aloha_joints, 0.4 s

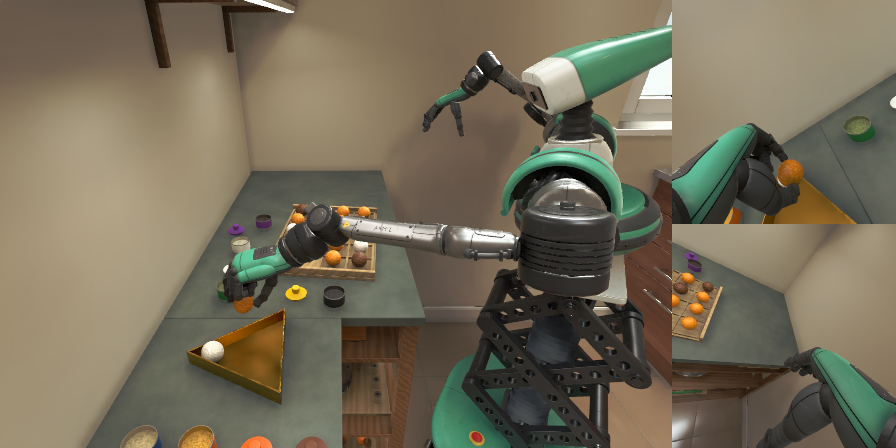R joints 121 70 -73 129 -93 95 -122, 421 -209 251, 0 0 -100, 100 0 0, 96, tips 15 -12 123, 21 106 124, 4 106 125, -13 107 122, -28 104 102. L joints 44 106 -43 103 52 -43 66, 503 611 102, 24 18 -95, -75 -59 -31, 19, tips 15 -23 124, 16 -71 125, 6 -43 68, -10 -41 61, -21 -40 55. Torso joints 205. Camera 69 963 544, 48 -74 -47, -84 -54 -1
[0.764, 1.847, -0.755, 1.796, 0.903, -0.757, 1.153, 0.20, 0.015, -0.023, 0.124, 0.016, -0.071, 0.125, 0.006, -0.043, 0.068, -0.010, -0.041, 0.061, -0.021, -0.040, 0.055, 2.120, 1.220, -1.277, 2.247, -1.616, 1.659, -2.131, 1.00, 0.015, -0.012, 0.123, 0.021, 0.106, 0.124, 0.004, 0.106, 0.125, -0.013, 0.107, 0.122, -0.028, 0.104, 0.102, 0.205]

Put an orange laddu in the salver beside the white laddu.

[0.773, 1.930, -0.931, 1.704, 0.866, -0.508, 1.191, 0.04, 0.016, -0.026, 0.124, 0.016, -0.068, 0.124, 0.006, -0.043, 0.069, -0.011, -0.042, 0.060, -0.021, -0.040, 0.055, 2.119, 1.221, -1.277, 2.247, -1.617, 1.659, -2.131, 1.00, 0.015, -0.012, 0.123, 0.021, 0.106, 0.124, 0.004, 0.106, 0.125, -0.013, 0.107, 0.122, -0.028, 0.104, 0.102, 0.205]
